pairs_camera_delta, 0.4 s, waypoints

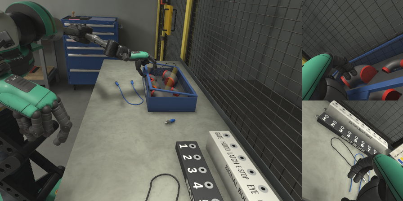R -212 71 430, -5 89 45, 100 4 3, 38, tips 16 20 124, 23 74 125, 6 73 125, -10 40 66, -21 39 60. L -11 -144 1066, 37 70 60, -81 57 -17, 47, tips 15 -16 125, 24 -78 125, 6 -78 125, -10 -40 66, -21 -39 60. Base. Camera 462, 5 -89 -45

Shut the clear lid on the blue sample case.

R: position x=+0 y=+1 z=+0 grip=+1 thumb thumb_x=+0 thumb_y=+0 thumb_z=+0 index index_x=+0 index_y=+0 index_z=+0 middle middle_x=+0 middle_y=+1 middle_z=+0 ring ring_x=+0 ring_y=+0 ring_z=+0 little little_x=-1 little_y=+1 little_z=-1 | L: position x=-8 y=+25 z=+11 rotation rx=-0.1 ry=-0.1 rz=+0.1 grip=-1 thumb thumb_x=+0 thumb_y=-1 thumb_z=-1 index index_x=+0 index_y=+0 index_z=+0 middle middle_x=+0 middle_y=+0 middle_z=+0 ring ring_x=+0 ring_y=-1 ring_z=-1 little little_x=+0 little_y=-1 little_z=-1 | base forward=+0 left=+0 turn_left=+0.0
